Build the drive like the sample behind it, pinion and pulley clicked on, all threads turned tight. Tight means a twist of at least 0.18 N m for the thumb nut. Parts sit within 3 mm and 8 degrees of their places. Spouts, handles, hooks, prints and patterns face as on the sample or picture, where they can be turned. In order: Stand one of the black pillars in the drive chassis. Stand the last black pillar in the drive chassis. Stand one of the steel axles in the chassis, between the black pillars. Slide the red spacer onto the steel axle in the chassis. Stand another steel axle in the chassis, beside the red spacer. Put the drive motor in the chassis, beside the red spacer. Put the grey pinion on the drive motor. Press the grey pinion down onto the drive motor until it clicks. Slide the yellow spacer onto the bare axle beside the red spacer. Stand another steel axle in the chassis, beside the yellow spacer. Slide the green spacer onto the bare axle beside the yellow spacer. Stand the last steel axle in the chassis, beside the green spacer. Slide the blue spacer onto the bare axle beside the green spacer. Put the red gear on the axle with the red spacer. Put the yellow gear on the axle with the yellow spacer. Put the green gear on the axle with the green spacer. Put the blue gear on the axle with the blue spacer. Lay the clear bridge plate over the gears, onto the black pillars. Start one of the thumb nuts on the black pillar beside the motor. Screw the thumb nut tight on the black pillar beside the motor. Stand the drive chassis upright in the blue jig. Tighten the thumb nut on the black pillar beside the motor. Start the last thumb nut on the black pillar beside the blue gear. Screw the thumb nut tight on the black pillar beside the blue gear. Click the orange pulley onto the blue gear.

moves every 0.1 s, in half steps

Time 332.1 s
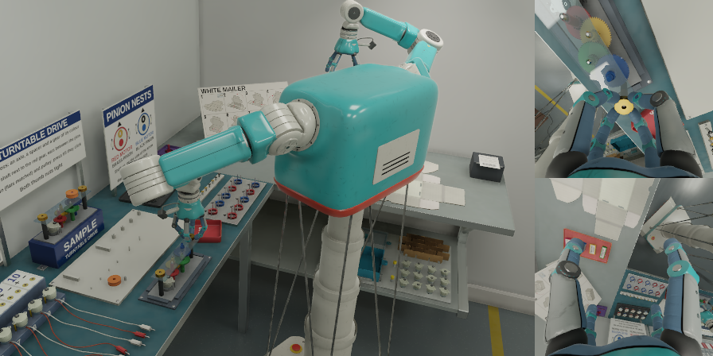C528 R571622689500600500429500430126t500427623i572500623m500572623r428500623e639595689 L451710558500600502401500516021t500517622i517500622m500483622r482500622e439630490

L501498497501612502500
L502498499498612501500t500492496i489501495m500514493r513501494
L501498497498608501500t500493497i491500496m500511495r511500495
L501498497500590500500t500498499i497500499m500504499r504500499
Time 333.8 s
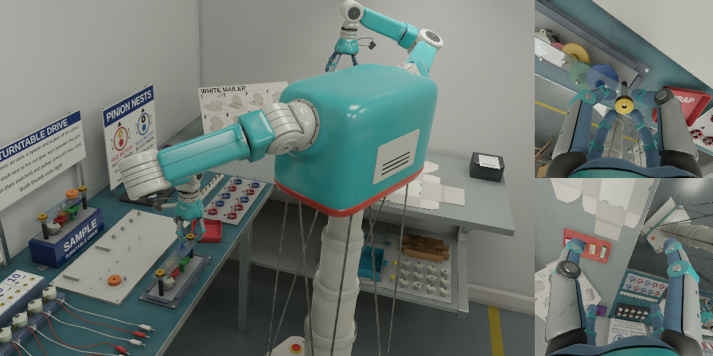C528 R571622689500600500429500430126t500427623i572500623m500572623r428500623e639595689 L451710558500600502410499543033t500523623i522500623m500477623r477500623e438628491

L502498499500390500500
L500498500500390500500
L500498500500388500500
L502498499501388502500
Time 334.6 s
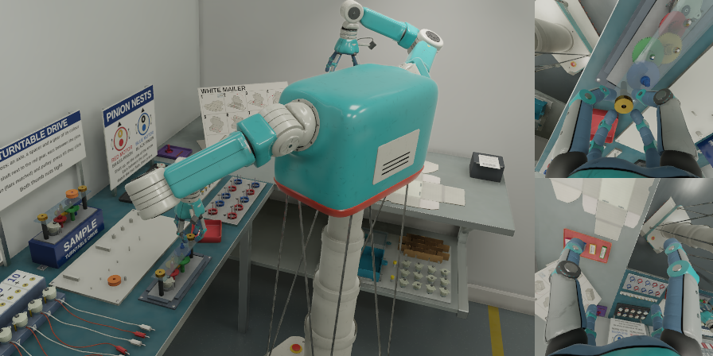C528 R571622689500600500429500430126t500427623i572500623m500572623r428500623e639595689 L451710558500600502463501407033t500523623i522500623m500477623r477500624e443637487

L502498499502388499500
L502498499500388500500
L503498501500390500500
L501498502500390500500
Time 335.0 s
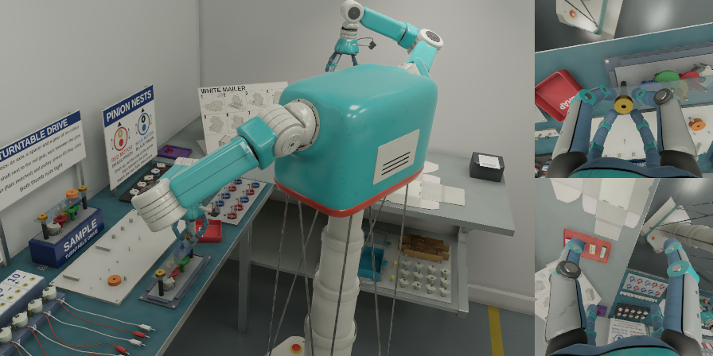C528 R571622689500600500429500430126t500427623i572500623m500572623r428500623e639595689 L451710558500600502542501409033t500523623i522500623m500477623r477500624e447644486

L500498500500390500500
L502498499500388500500
L502498499500388500500
L500498500500390500500
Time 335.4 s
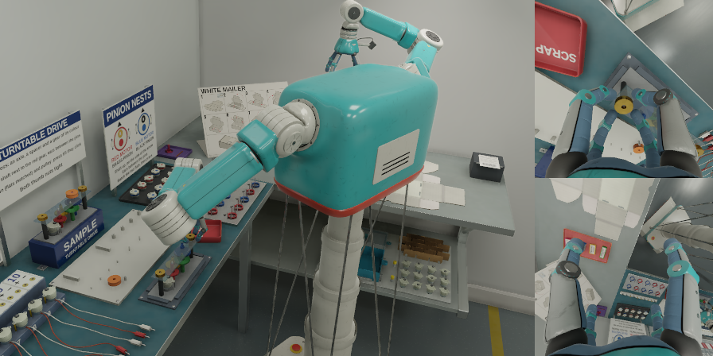C528 R571622689500600500429500430126t500427623i572500623m500572623r428500623e639595689 L451710558500600502595500469033t500523623i522500623m500477623r477500624e452651484

L501496502500390500500
L503496501500392500500t500495500i497500501m500503501r505500500e528536502
L502498499500410500500t500494500i496500501m500504501r506500500
L500498500501432502500i495500500m500504500r506500499
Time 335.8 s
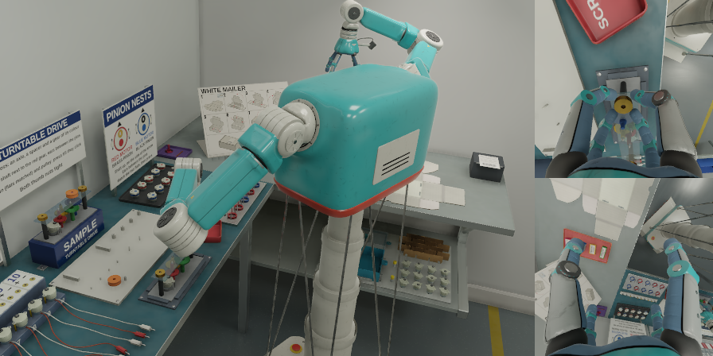C528 R571622689500600500429500430126t500427623i572500623m500572623r428500623e639595689 L451710558501600502590499543028t500520623i521500624m500479624r480500624e458658485

L500498500501462502500t500499499i498500499m500502499r503500499
L503500501500490500500t500495498i493500497m500508497r508500497
L502500499498524501500t500492496i488500494m500512494r513500494
L500500500500552500500t500493497i490500496m500511496r511500495
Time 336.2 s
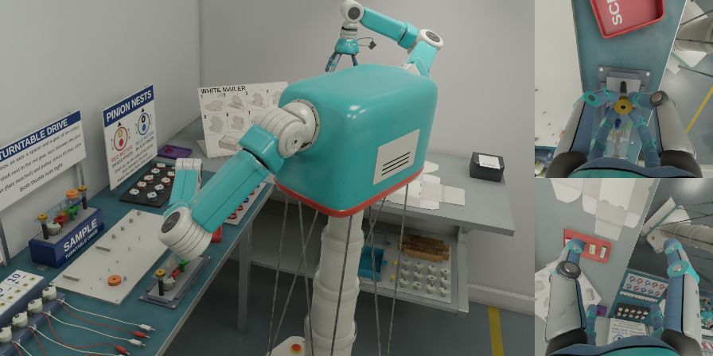C528 R571622689500600500429500430126t500427623i572500623m500572623r428500623e639595689 L451710558500600502586499551022t500516622i518500622m500481623r483500623e459660485

L500498500500580500500t500493497i489500495m500512495r512500494
L500498500500600500500t500492496i487500494m500513494r514500493
L500498500500608500500
L499498498500610500500
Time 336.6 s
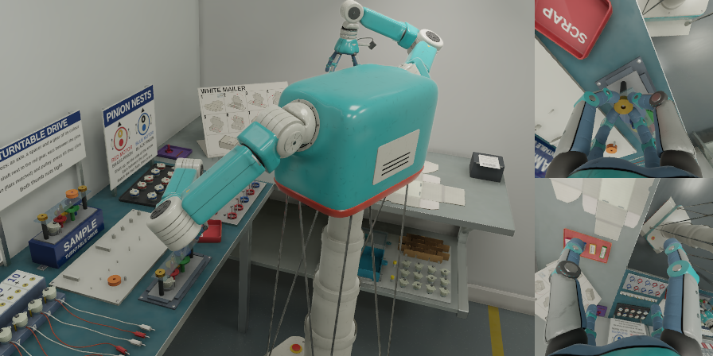C528 R571622689500600500429500430126t500427623i572500623m500572623r428500623e639595689 L451710558500600502599500486021t500516622i517500622m500482623r483500623e453653484

L499498498500612500500
L499498498500612500500
L499498498500610500500
L502498499500610500500
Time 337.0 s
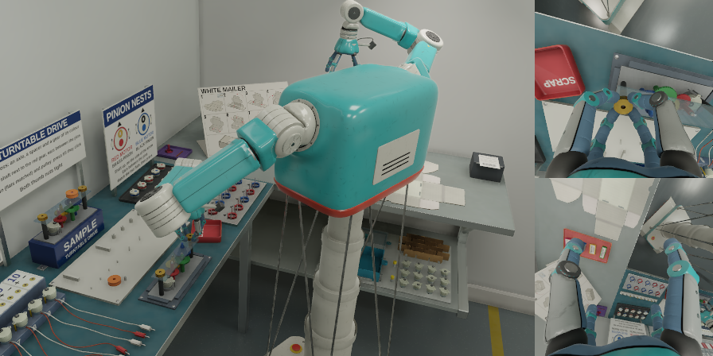C528 R571622689500600500429500430126t500427623i572500623m500572623r428500623e639595689 L451710558500600502558502418021t500516622i517500622m500482622r483500623e447645485

L502498499500612500500
L502498499500612500500
L502498499500610500500
L502498499500610500500
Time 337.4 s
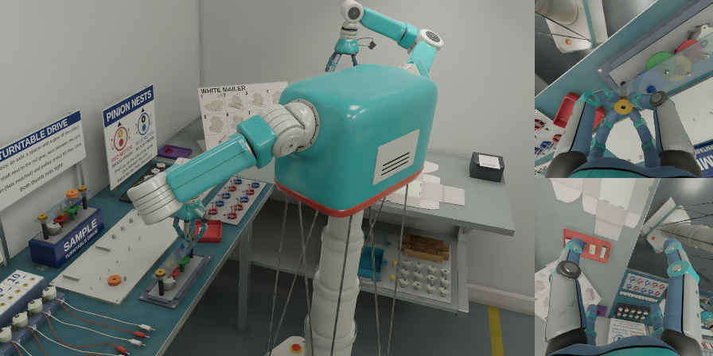C528 R571622689500600500429500430126t500427623i572500623m500572623r428500623e639595689 L451710558500600502480502402021t500516622i517500622m500482622r483500623e443638487

L499498498500612500500
L499498498500612500500
L499498498498610501500
L501498497498610501500
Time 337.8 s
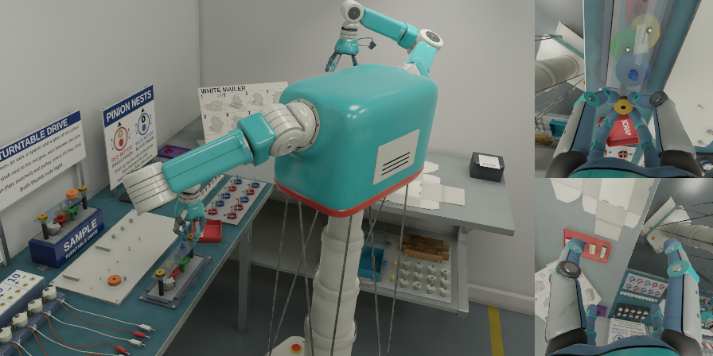C528 R571622689500600500429500430126t500427623i572500623m500572623r428500623e639595689 L451710558500600502415501448021t500516622i517500622m500482623r483500623e440633489

L502498499500612500500
L501498497500612500500
L501498497500612500500
L501498497500610500500t500491496i487500494m500514493r515500493
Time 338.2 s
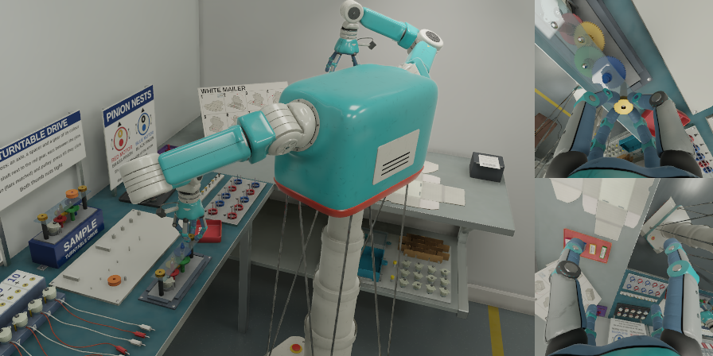C528 R571622689500600500429500430126t500427623i572500623m500572623r428500623e639595689 L451710558500600502404500527021t500516622i517500622m500482622r483500623e438629491

L501498497500610500500t500490495i485500492m500516492r517500491
L501498497500608500500t500492496i488500494m500513494r514500493
L499498496498592501500t500497499i496500498m500504498r505500498
L499498496498568501500t500501500i501500500m500499500r499500500
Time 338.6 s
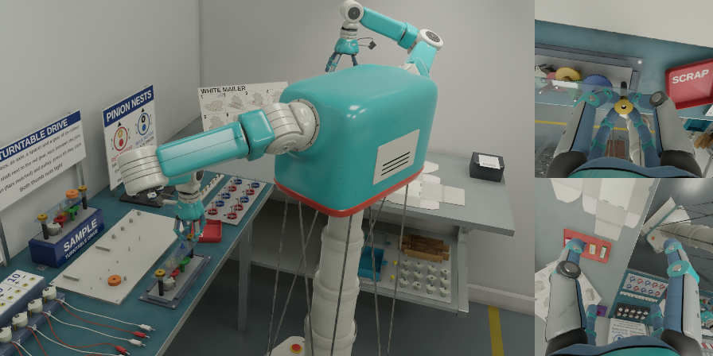C528 R571622689500600500429500430126t500427623i572500623m500572623r428500623e639595689 L451710558500600502448498586021t500516622i517500622m500482622r483500623e436625493

L499498496500538500500t500502500i502500500m500497500r498500500
Lt500503500i503500500m500496500r497500500
Li503500500
Lt500502499m500498500r498500499
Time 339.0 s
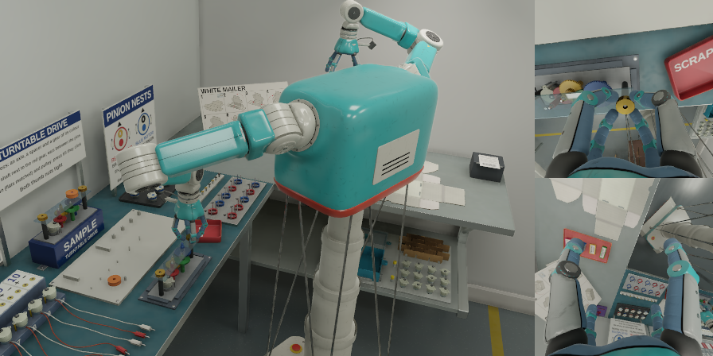C528 R571622689500600500429500430126t500427623i572500623m500572623r428500623e639595689 L451711558500600502464498593028t500520623i519500622m500479622r479500623e436625493

L500498500500496500500
L500496500500474500500r499500500
L501496502500448500500t500501500i501500500
L503496501500422500500t500501501i502500501m500499501r499500501
